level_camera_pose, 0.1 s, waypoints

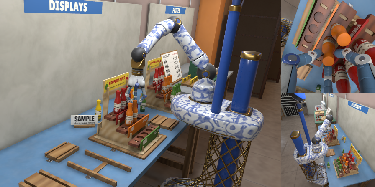R 13 487 1316, 1 100 -2, -89 2 46, 32, tips 0 -24 147, 21 12 147, -21 12 146. Base. Camera 715, 3 32 95, 100 -9 0
R503622579501600498411502546032t500500500i500500500m500500500 B500500500

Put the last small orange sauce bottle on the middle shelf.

R503617580501600498411502546033i501501500m499501500 B500499500
